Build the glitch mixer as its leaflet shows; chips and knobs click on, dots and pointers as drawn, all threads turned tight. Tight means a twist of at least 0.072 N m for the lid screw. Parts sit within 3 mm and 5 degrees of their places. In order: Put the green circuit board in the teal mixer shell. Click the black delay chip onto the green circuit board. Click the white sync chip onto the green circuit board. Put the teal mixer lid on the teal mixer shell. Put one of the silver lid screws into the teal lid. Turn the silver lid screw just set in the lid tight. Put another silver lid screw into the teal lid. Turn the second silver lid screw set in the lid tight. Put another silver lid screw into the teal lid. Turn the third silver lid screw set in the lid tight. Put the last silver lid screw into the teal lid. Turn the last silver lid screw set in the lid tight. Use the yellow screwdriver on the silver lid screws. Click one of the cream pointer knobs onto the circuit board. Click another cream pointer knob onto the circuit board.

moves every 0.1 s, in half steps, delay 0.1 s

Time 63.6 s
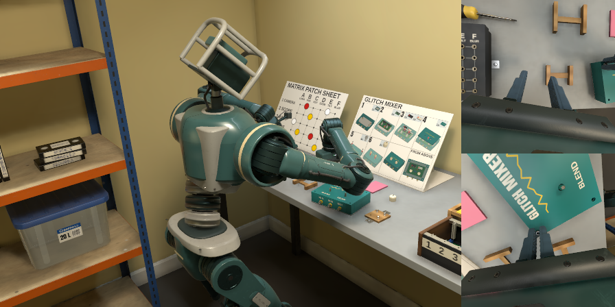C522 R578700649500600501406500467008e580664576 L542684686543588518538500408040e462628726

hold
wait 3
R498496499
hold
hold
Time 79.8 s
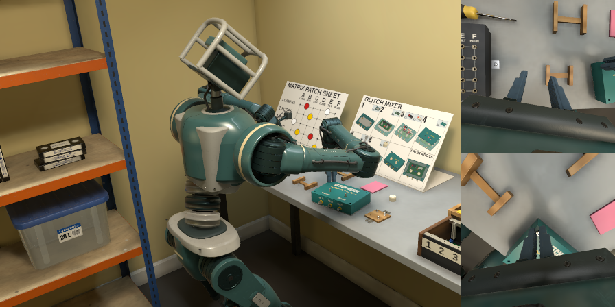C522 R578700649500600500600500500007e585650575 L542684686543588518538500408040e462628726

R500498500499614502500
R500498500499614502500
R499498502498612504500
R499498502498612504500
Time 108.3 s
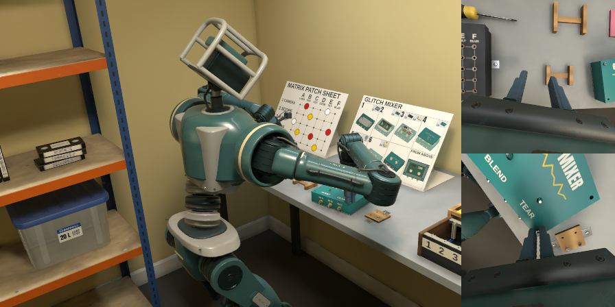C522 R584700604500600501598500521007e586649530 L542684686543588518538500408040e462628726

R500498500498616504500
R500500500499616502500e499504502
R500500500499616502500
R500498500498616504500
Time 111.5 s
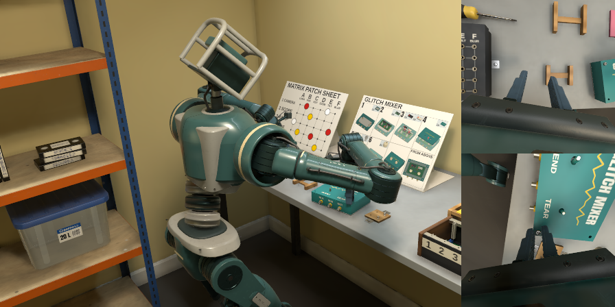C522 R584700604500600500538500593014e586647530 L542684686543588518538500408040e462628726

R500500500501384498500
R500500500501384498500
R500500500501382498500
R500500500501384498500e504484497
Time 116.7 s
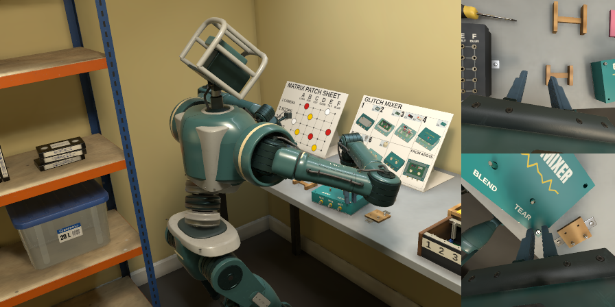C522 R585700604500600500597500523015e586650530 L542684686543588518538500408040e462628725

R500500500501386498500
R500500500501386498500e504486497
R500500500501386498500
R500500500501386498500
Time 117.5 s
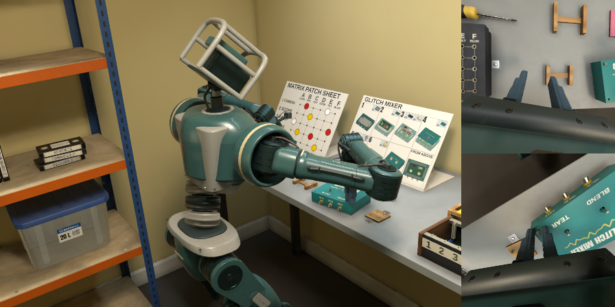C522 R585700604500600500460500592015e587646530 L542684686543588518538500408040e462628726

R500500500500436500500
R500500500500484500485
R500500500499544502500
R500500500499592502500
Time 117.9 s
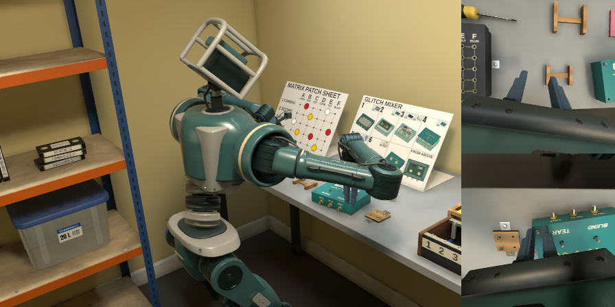C522 R585700604500600500432500573010e587645530 L542684686543588518538500408040e462628726

R500500500499612502500e499504502
R500500500499616502500
R500500500499616502500
R500500500499614502500
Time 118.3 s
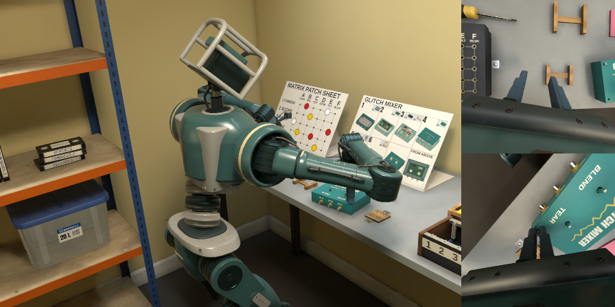C522 R585700604500600500510500600007e587646530 L542684686543588518538500408040e462628725

R500500500499614502500
R500500500498614504500
R500500500498614504500e499504502
R500500500499616502500
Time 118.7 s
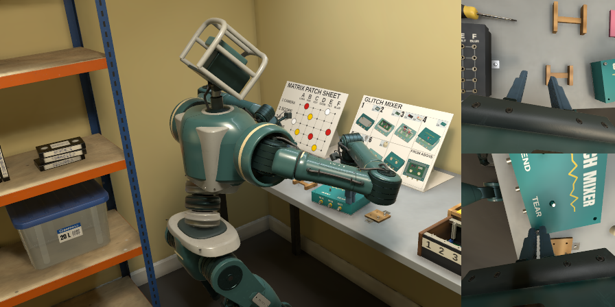C522 R585700604500600500583500556007e586649530 L542684686543588518538500408040e462628725

R500500500499614502500
R500500500499614502500
R500500500499614502500
R500500500499614502500
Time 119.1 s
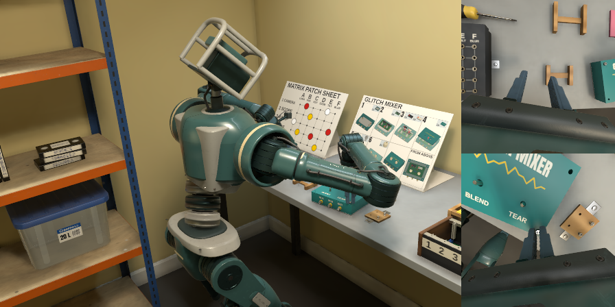C522 R585700604500600500596500472007e585650530 L542684686543588518538500408040e462628725

R500500500498614504500
R500500500498614504500e499504502
R500500500499614502500
R500500500499614502500
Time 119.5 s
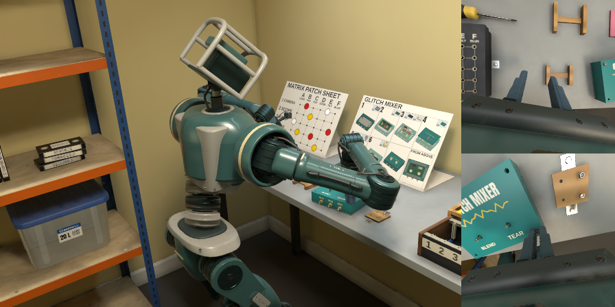C522 R585700604500600500541500409007e585652530 L542684686543588518538500408040e462628726

R500500500499616502500
R500500500498616504500
R500500500498614504500
R502500501499614502500
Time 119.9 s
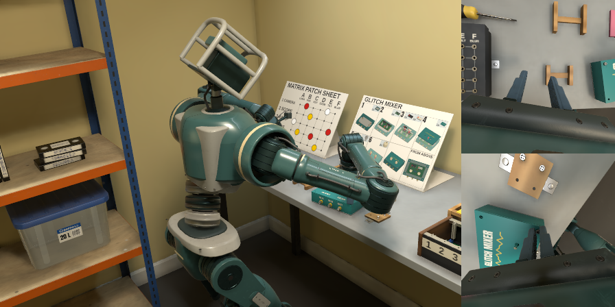C522 R585700604500600500456500410008e584655530 L542684686543588518538500408040e462628726

R500500500499616502500
R500500500499608502500e499506502
R500500500499566502500
R500500500500524500500
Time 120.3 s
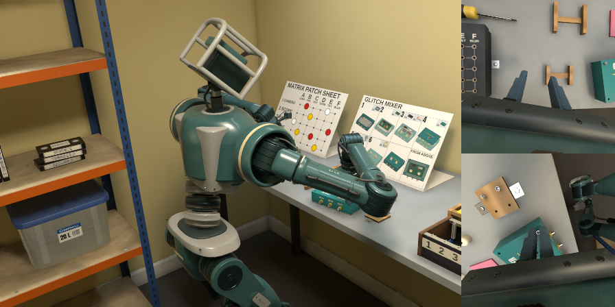C522 R584700604500600500405500469007e583657531 L542684686543588518538500408040e462628726

hold
hold
R502500501500500500512
hold
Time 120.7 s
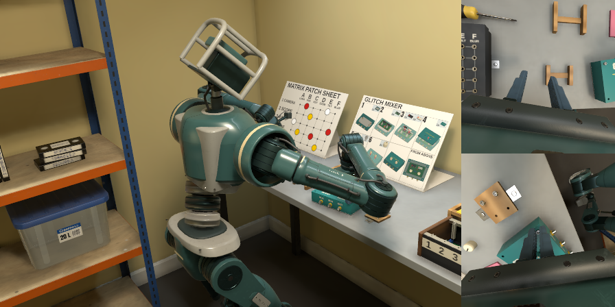C522 R585700604500600500403500474009e583657531 L542684686543588518538500408040e462628725

R500500500
hold
R501498498500492500500
R506488497500450500500
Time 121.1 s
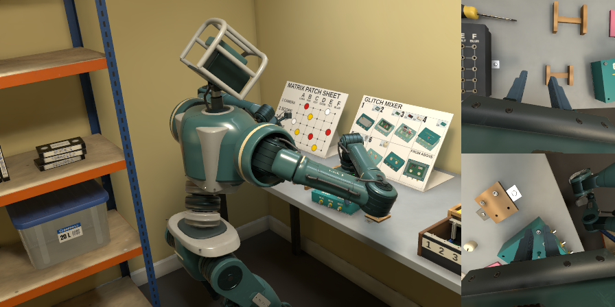C522 R585700604500600500404500473019e583657531 L542684686543588518538500408040e462628725

R515480490501408498500
R536480474501394498500e509442471
R555484461499394497500e506430458
R565498455501394498500
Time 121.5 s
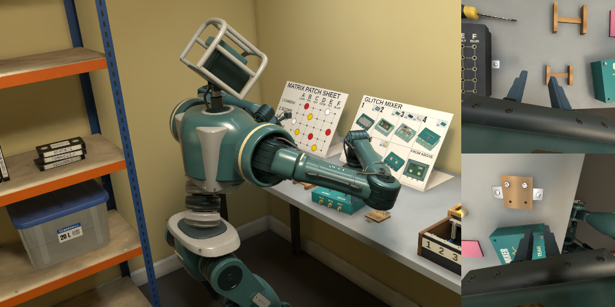C522 R591696600500600500441500420019e585651528 L542684686543588518538500408040e462628726

R565520455501396498500
R554528463501394498500
R535528476502388496500
R518520487502386496500
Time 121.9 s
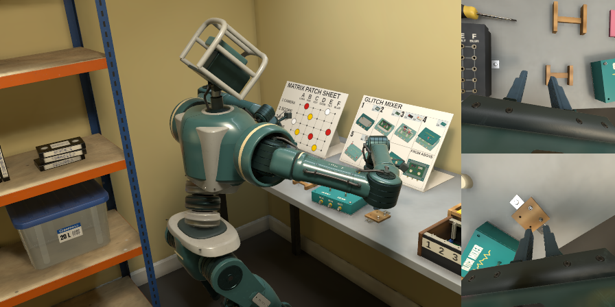C522 R603700591500600500517500401019e583645520 L542684686543588518538500408040e462628725

R505510496499386497500
R500502500501384498500
R500500500501386498500
R500500500501418498500
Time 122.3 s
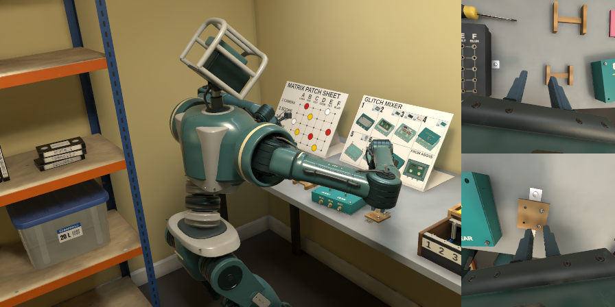C522 R604702590500600500587500451019e582645519 L542684686543588518538500408040e462628726

R500498500501464498500
hold
R500500500500500500500
hold
R500506500
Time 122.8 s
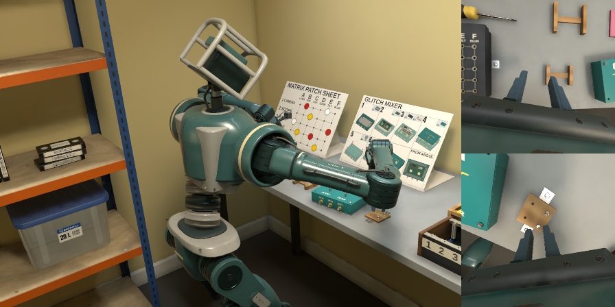C522 R604702590500600500597500476019e582645519 L542684686543588518538500408040e462628725

R500512500
R500520500
R502528501
R500526500
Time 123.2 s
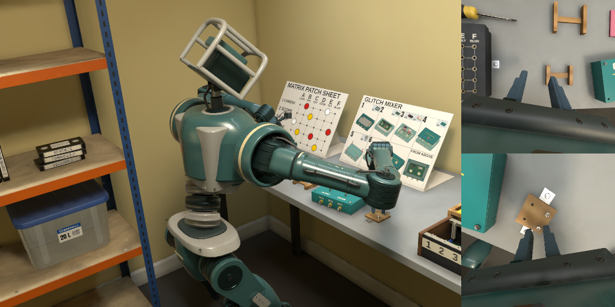C522 R604704590500600500597500475019e582646519 L542684686543588518538500408040e462628725

R500516500
R500508500
hold
hold
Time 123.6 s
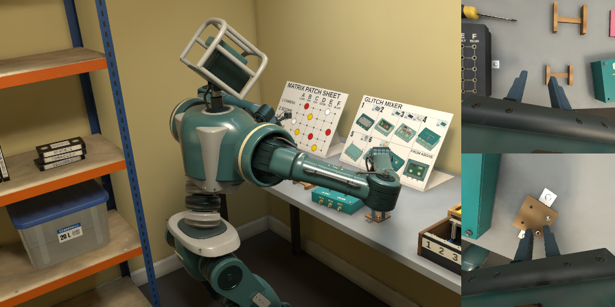C522 R604708590500600500597500475019e582647519 L542684686543588518538500408040e462628725

R500500500500500500481
hold
hold
hold
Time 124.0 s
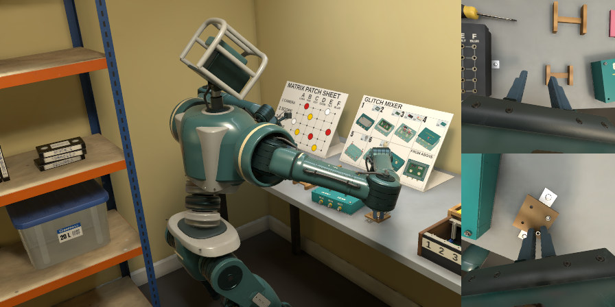C522 R604708590500600500597500475009e582647519 L542684686543588518538500408040e462628725

hold
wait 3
R500488500
R500478500500494500500
R496472503500462500500
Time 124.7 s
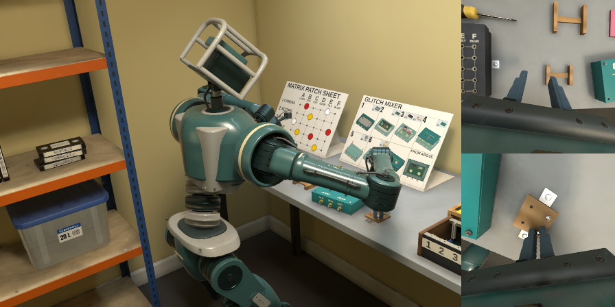C522 R604707590500600500597500475008e582647519 L542684686543588518538500408040e462628725

R491466509500428500500
R478452520500414500500
R465444531501414498500
R451454546501414498500
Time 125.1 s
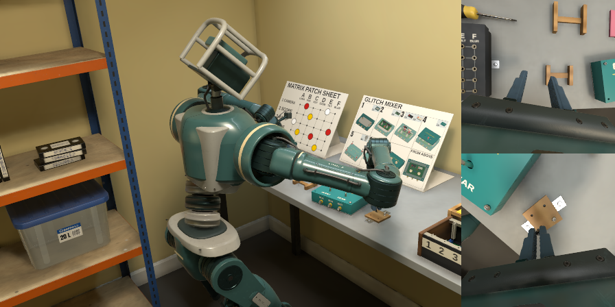C522 R602699592500600500598500520008e583644520 L542684686543588518538500408040e462628726

R439474556500412500500
R431490561500412500500
R427496565500414500500
R426498567500414500500
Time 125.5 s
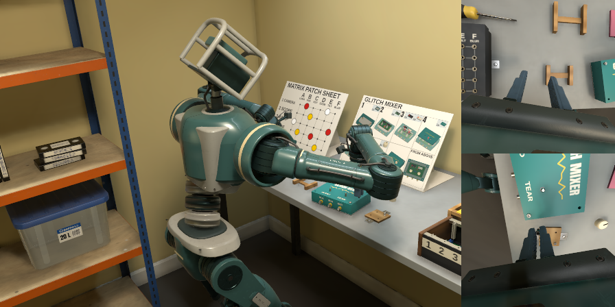C522 R589693604500600500564500577008e587644530 L542684686543588518538500408040e462628726

R426500567502412501500e512500579
R426500567503412499500
R427500565503414499500
R434506560502414501500
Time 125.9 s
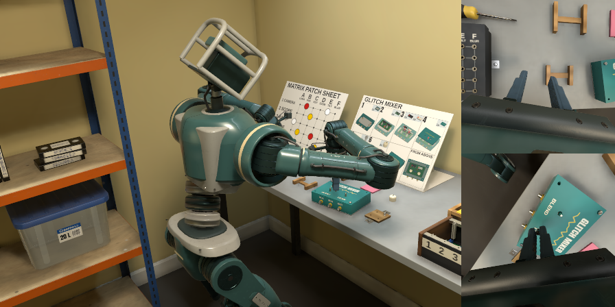C522 R573692620500600500502500600008e590645548 L542684686543588518538500408040e462628725

R442512553502414501500
R460516538503412499500
R478516520503418499500
R491510509503452499500
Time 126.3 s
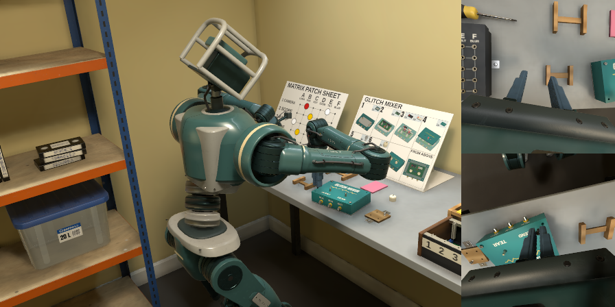C522 R561695631500600500439500579008e589646563 L542684686543588518538500408040e462628725

R496504503500484500500
R500500500
hold
hold
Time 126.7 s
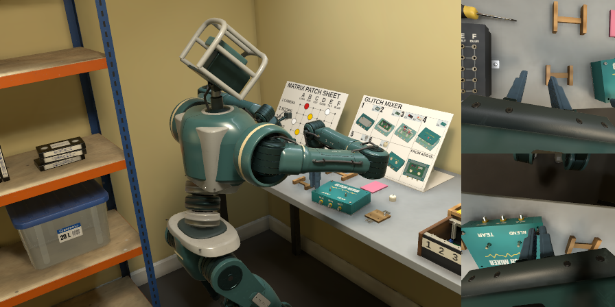C522 R560696633500600500423500564008e589646565 L542684686543588518538500408040e462628726

R501502498
R499504497501500498500
R498506499
R498508499
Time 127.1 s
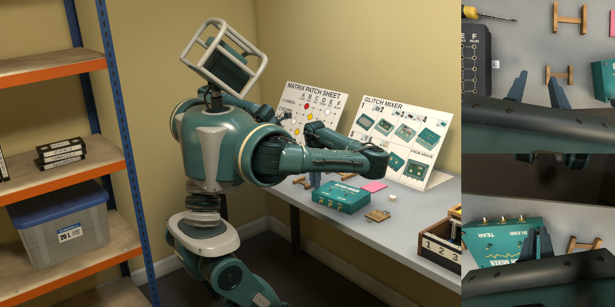C522 R560697632501600500423500564008e589646564 L542684686543588518538500408040e462628726

R500508500
R500506500
hold
hold
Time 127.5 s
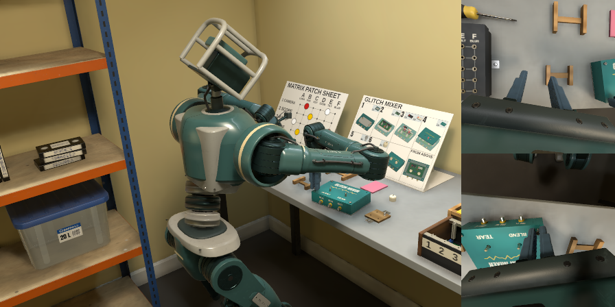C522 R560698632501600500423501564008e589647564 L542684686543588518538500408040e462628726

hold
R500504500
R500506500
R500508500
R500508500
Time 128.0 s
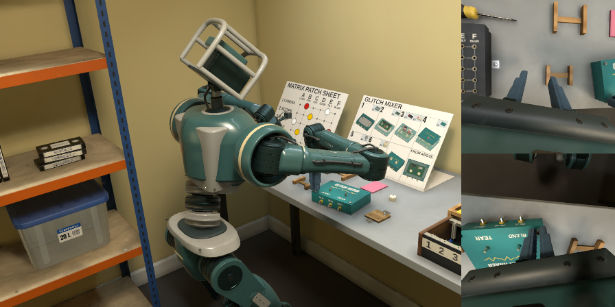C522 R560699632501600500423501564008e589647564 L542684686543588518538500408040e462628726

hold
R500500500502500501500
hold
hold
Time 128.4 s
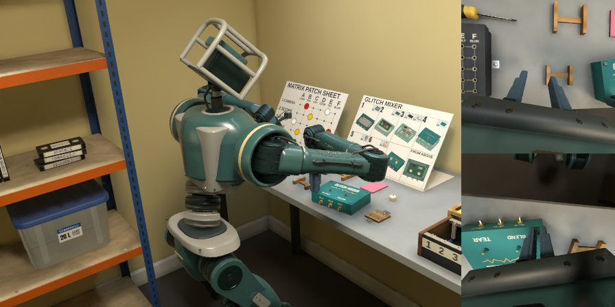C522 R560700632500600500423500564008e589648564 L542684686543588518538500408040e462628725

R500498500500546500500
R502498501499592502500
R502498501498606504500
R502498501496608503500
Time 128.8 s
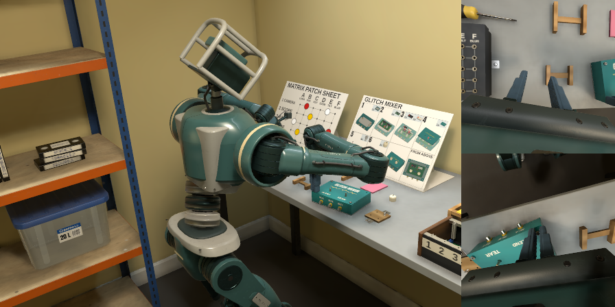C522 R560700632500600500458500591008e588649564 L542684686543588518538500408040e462628726

R500498500497608501500
R500498500499610502500
R500498500499608502500
R500498500497608501500
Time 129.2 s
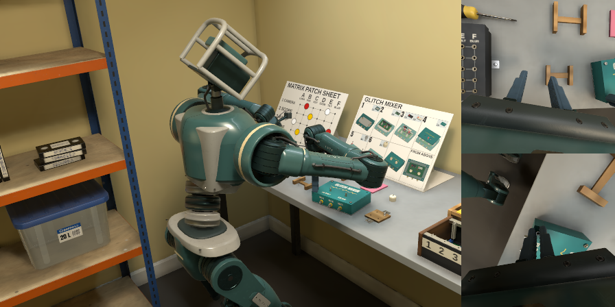C522 R560700632500600500539500592008e587653564 L542684686543588518538500408040e462628725

R500498500499608502500
R500498500498608504500
R500498500498608504500
R500498500497608501500e497508501
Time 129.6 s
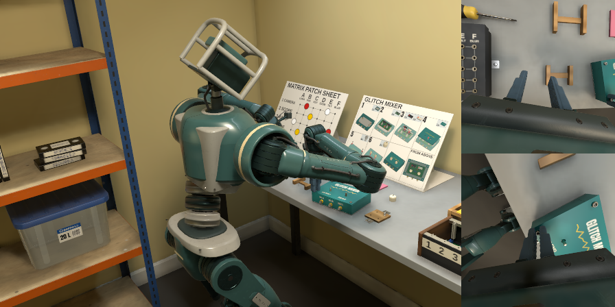C522 R560700632500600500594500534008e586656564 L542684686543588518538500408040e462628725

R498500499497608501500e500498500
R498498499498608504500
R500498500498610504500e498506499
R500498500498608504500e503494499
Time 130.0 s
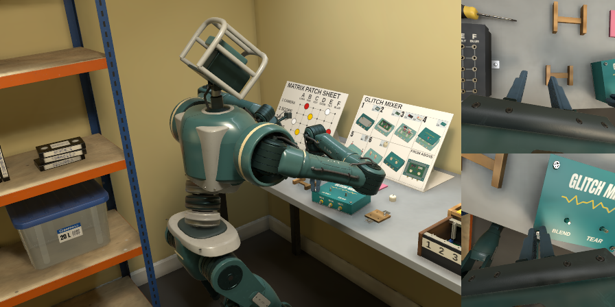C522 R560700632500600500588500453008e585658564 L542684686543588518538500408040e462628726

R500498500499608502500
R500498500499608502500
R500498500496608503500e502496501
R499498502496608503500
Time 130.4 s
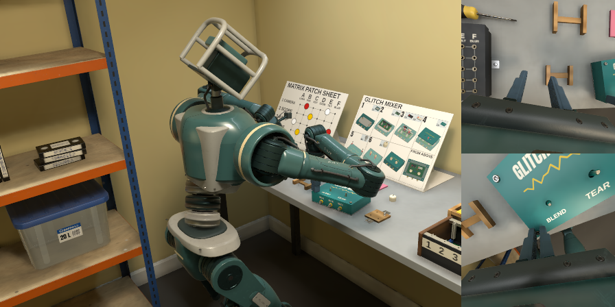C522 R560700632500600500525500403008e585659563 L542684686543588518538500408040e462628726

R500498500499608502500e497506501
R498498499499608502500
R500496500498608504500
R500498500498592504510
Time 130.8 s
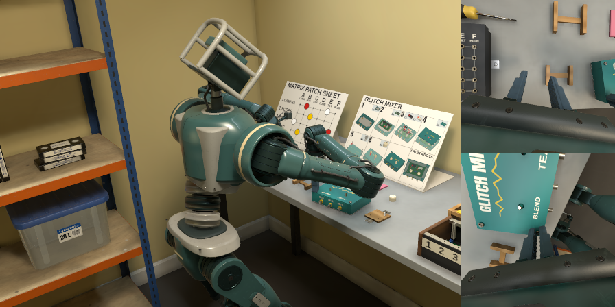C522 R560700632500600500445500416008e585660563 L542684686543588518538500408040e462628726

R500498500500514500507
R500498500501428498500
R500500500501390498500
R500502500501382498500
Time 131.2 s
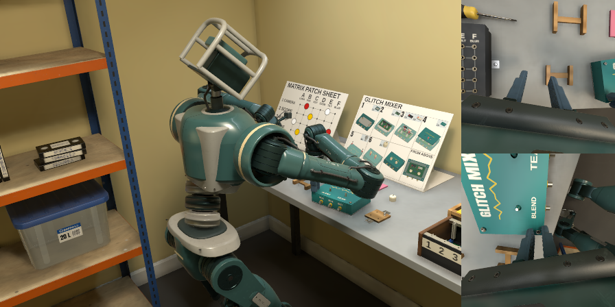C522 R560700632500600500454500411015e584661563 L542684686543588518538500408040e462628725

R500500500501384498500
R498500499501382498500
R498500499503382499500
R501500498504384497500
